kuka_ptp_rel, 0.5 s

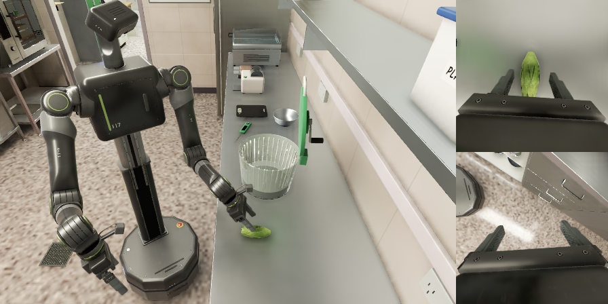R joints 39 18 82 31 -105 101, 636 -242 1099, 21 23 -95, 98 1 22, 110. L joints 25 -2 80 -31 -81 -121, 622 270 989, 42 45 -79, 79 -61 7, 69. Torso joints 915. Camera 1174 -194 1888, -67 42 -61, 54 84 0

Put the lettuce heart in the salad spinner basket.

R: PTP_REL {A1 0.06, A2 0.00, A3 -0.12, A4 -0.01, A5 0.04, A6 -0.03}
L: PTP_REL {A1 0.13, A2 -0.20, A3 -1.05, A4 -0.28, A5 0.75, A6 0.54}
